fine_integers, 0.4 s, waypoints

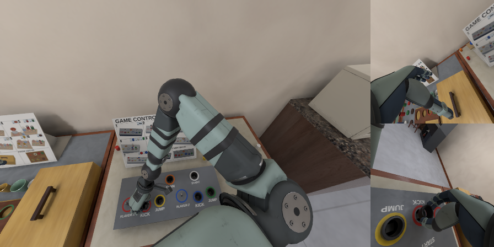R 278 76 894, 0 0 -100, -34 94 0, 29, tips 12 18 104, 20 60 105, 5 60 105, -8 36 47. L 437 333 1195, 1 0 -100, -100 -1 -1, 81, tips 13 10 103, 18 -89 104, 3 -89 105, -11 -90 102. Base. Head -30 49. Camera 121 -34 1519, 57 -32 -76, -49 -87 0
27822,7648,89376,5433,-30930,-8,2882,1242,1827,10437,1972,5952,10540,532,5984,10541,-846,3605,4669,43696,33316,119529,-22227,22084,-28,8060,1262,1028,10332,1774,-8899,10427,336,-8948,10526,-1056,-9013,10209,0,0,0,-5161,8582

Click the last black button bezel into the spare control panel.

27865,7826,89157,5548,-30910,-66,1376,1322,3150,10135,1884,5264,10368,521,5270,10330,-844,3608,4661,43724,33179,119576,-22213,22075,-4,8060,1261,1027,10332,1774,-8898,10427,336,-8947,10526,-1056,-9013,10209,-2,0,1,-5161,8582
